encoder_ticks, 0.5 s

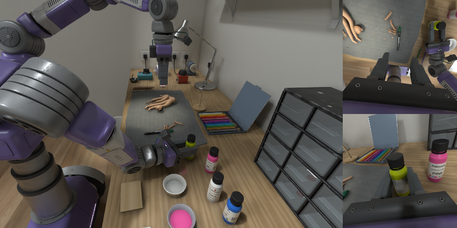R joints 26 78 12 93 -39 -59 157, 630 -123 51, 93 34 -17, 34 -94 0, 34. L joints -2 53 33 71 -45 76 -139, 541 26 262, 0 0 -100, -1 -100 0, 49. Torso joints 234. Camera 471 -567 464, 16 85 -51, 99 -16 4
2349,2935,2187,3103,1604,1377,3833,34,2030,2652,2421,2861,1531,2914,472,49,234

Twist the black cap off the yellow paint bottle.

2347,2833,2202,3281,1608,1347,3784,1,1954,2765,2437,2741,1494,2944,312,49,234
